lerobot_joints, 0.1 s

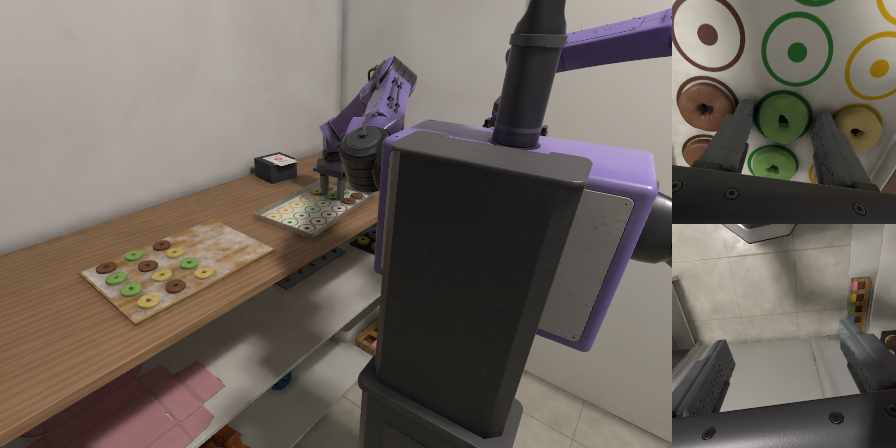R joints 144 8 69 100 116 90 -132, 355 56 267, 0 0 -100, 0 100 0, 94. L joints 116 14 -48 79 64 -62 -51, 451 591 18, 0 0 -100, -1 100 0, 53. Torso joints 691. Base. Camera -547 -98 534, 74 50 -46, 57 -82 2
{"right_j1.pos": 144.0, "right_j2.pos": 7.7, "right_j3.pos": 68.9, "right_j4.pos": 100.0, "right_j5.pos": 116.1, "right_j6.pos": 90.1, "right_j7.pos": -132.1, "right_grip.pos": 100, "left_j1.pos": 116.0, "left_j2.pos": 13.9, "left_j3.pos": -47.5, "left_j4.pos": 79.4, "left_j5.pos": 64.4, "left_j6.pos": -62.4, "left_j7.pos": -51.3, "left_grip.pos": 57, "t1.pos": 691.2, "forward.pos": 0.0, "left.pos": 0.0, "turn_left.pos": 0.0}

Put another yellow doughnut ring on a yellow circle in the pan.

{"right_j1.pos": 144.1, "right_j2.pos": 7.8, "right_j3.pos": 68.9, "right_j4.pos": 100.1, "right_j5.pos": 116.1, "right_j6.pos": 90.1, "right_j7.pos": -132.0, "right_grip.pos": 100, "left_j1.pos": 118.1, "left_j2.pos": 13.1, "left_j3.pos": -48.5, "left_j4.pos": 81.1, "left_j5.pos": 64.0, "left_j6.pos": -63.2, "left_j7.pos": -51.2, "left_grip.pos": 57, "t1.pos": 691.3, "forward.pos": -0.1, "left.pos": 0.0, "turn_left.pos": 0.0}
